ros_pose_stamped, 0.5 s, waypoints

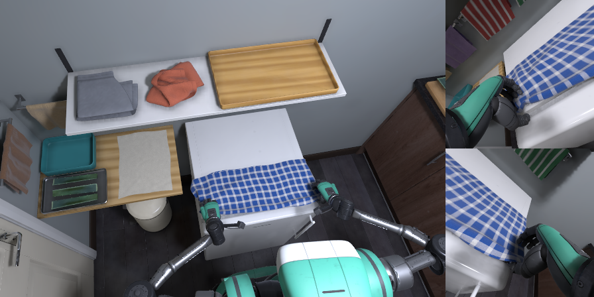R 431 -267 34, 15 0 -99, 99 1 15, 45, tips 15 17 124, 21 76 125, 4 76 125, -12 77 122, -28 79 109. L 434 212 32, 14 0 -99, -99 1 -14, 47, tips 15 -16 124, 21 -77 125, 4 -78 125, -12 -77 122, -28 -79 109. Base. Camera 57 301 1360, 45 -13 -88, -20 -98 4
right_pose: {position: {x: 0.4306, y: -0.2665, z: 0.0344}, orientation: {x: 0.703, y: 0.707, z: 0.051, w: 0.054}}
right_gripper: {position: 0.0447}
right_thumb: {thumb_x: 0.0147, thumb_y: 0.0167, thumb_z: 0.1244}
right_index: {index_x: 0.0213, index_y: 0.0764, index_z: 0.1253}
right_middle: {middle_x: 0.0042, middle_y: 0.0764, middle_z: 0.1251}
right_ring: {ring_x: -0.0124, ring_y: 0.0772, ring_z: 0.1219}
right_little: {little_x: -0.0276, little_y: 0.0794, little_z: 0.1091}
left_pose: {position: {x: 0.4336, y: 0.2118, z: 0.0319}, orientation: {x: -0.702, y: 0.709, z: -0.050, w: 0.049}}
left_gripper: {position: 0.0467}
left_thumb: {thumb_x: 0.0150, thumb_y: -0.0158, thumb_z: 0.1242}
left_index: {index_x: 0.0210, index_y: -0.0774, index_z: 0.1248}
left_middle: {middle_x: 0.0039, middle_y: -0.0777, middle_z: 0.1252}
left_ring: {ring_x: -0.0124, ring_y: -0.0772, ring_z: 0.1217}
left_little: {little_x: -0.0276, little_y: -0.0792, little_z: 0.1091}
base: {forward: 0.0000, left: 0.0000, turn_left: 0.000}

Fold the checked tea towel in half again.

right_pose: {position: {x: 0.4277, y: -0.2662, z: 0.0425}, orientation: {x: 0.703, y: 0.707, z: 0.054, w: 0.056}}
right_gripper: {position: 0.0444}
right_index: {index_x: 0.0214, index_y: 0.0763, index_z: 0.1258}
right_middle: {middle_x: 0.0042, middle_y: 0.0765, middle_z: 0.1251}
right_ring: {ring_x: -0.0124, ring_y: 0.0777, ring_z: 0.1218}
right_little: {little_x: -0.0275, little_y: 0.0798, little_z: 0.1090}
left_pose: {position: {x: 0.4312, y: 0.2124, z: 0.0399}, orientation: {x: -0.702, y: 0.709, z: -0.052, w: 0.053}}
left_gripper: {position: 0.0457}
left_thumb: {thumb_x: 0.0150, thumb_y: -0.0163, thumb_z: 0.1242}
left_index: {index_x: 0.0211, index_y: -0.0771, index_z: 0.1249}
left_middle: {middle_x: 0.0038, middle_y: -0.0774, middle_z: 0.1252}
left_ring: {ring_x: -0.0123, ring_y: -0.0775, ring_z: 0.1217}
left_little: {little_x: -0.0279, little_y: -0.0790, little_z: 0.1093}
base: {forward: 0.0000, left: -0.0004, turn_left: 0.000}
